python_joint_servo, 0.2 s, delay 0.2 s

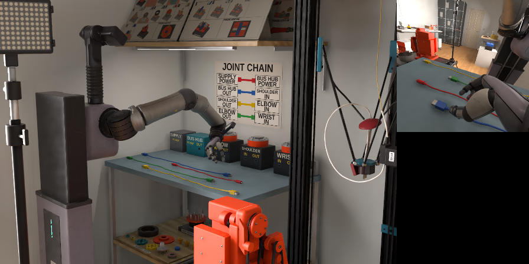R joints 114 18 27 66 128 107 37, 475 -284 923, -5 -61 -79, -100 7 0, 16, tips 12 19 105, 13 60 105, 5 36 62, -8 34 55. Torso joints 733. Base. Camera -1001 -1725 1401, 67 72 -17, 73 -68 0
arm.servo_j([1.989, 0.319, 0.464, 1.146, 2.231, 1.867, 0.650])
arm.gripper.move(0.016)
arm.move_thumb(0.012, 0.019, 0.105)
arm.move_index(0.013, 0.060, 0.105)
arm.move_middle(0.005, 0.036, 0.062)
arm.move_ring(-0.008, 0.034, 0.055)
torso.move(0.733)
base.move(0.000, 0.000, 0.000)

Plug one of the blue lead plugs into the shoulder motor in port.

arm.servo_j([1.983, 0.344, 0.447, 1.180, 2.191, 1.821, 0.626])
arm.move_thumb(0.012, 0.019, 0.104)
arm.move_index(0.012, 0.059, 0.105)
arm.move_ring(-0.008, 0.034, 0.056)
